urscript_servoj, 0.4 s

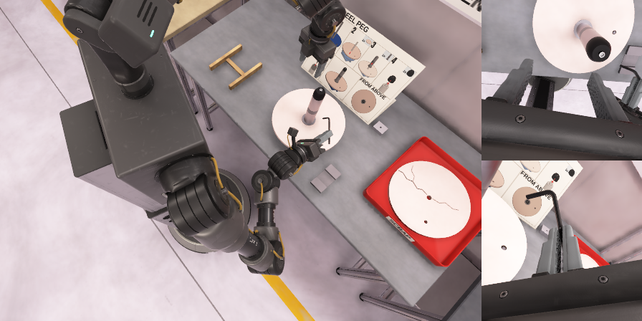R joints 14 28 -62 119 50 -34 -49, 539 -139 227, 97 21 -13, 22 -50 84, 5. L joints 128 -3 -141 91 -36 36 -167, 555 65 351, 0 0 -100, 14 -99 0, 70. Torso joints 918. Base. Camera 124 -399 1086, 11 33 -94, 91 -41 -3
servoj([0.2415, 0.4857, -1.0809, 2.0854, 0.8687, -0.5885, -0.8627]) # right
rq_move(244) # right
servoj([2.2291, -0.0564, -2.4624, 1.5943, -0.6201, 0.6355, -2.9065]) # left
rq_move(93) # left
set_torso([0.918])
set_base([0.000, 0.000, 0.0000])

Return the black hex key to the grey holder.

servoj([0.2707, 0.6636, -1.0509, 2.0057, 0.5803, -0.7212, -0.1163]) # right
rq_move(254) # right
servoj([2.3008, 0.0959, -2.3800, 1.8681, -0.6933, 0.5109, -2.8702]) # left
rq_move(69) # left
set_base([0.000, 0.000, 0.0002])
